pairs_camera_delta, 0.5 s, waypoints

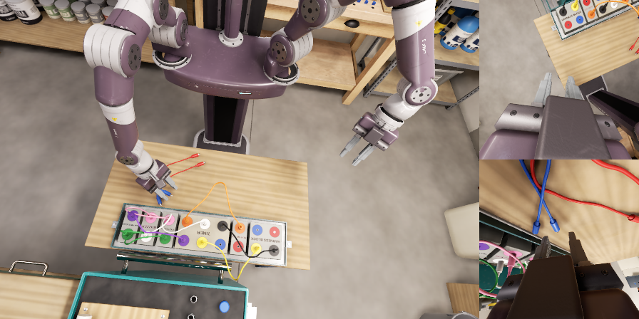R -250 112 839, 27 61 75, 57 -73 39, 38. L 318 -9 684, -37 68 63, -77 -61 20, 30. Base. Camera 873, 11 -41 -90

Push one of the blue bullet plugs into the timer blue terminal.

R: position x=-29 y=-28 z=-11 rotation rx=-18.1 ry=+23.1 rz=-11.4 | L: position x=-1 y=-1 z=-1 rotation rx=-0.1 ry=+0.1 rz=-0.1 | base forward=+0 left=+0 turn_left=+0.0
